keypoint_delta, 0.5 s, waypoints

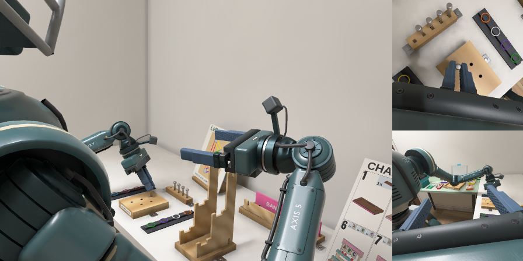R 24 190 631, -82 7 56, 56 -9 83, 110. L -139 467 1045, 49 87 -11, -22 0 -98, 10. Base. Camera 530, 1 25 97, 100 -3 0

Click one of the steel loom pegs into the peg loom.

R500500500 L500510499502500510497500490 B500500500
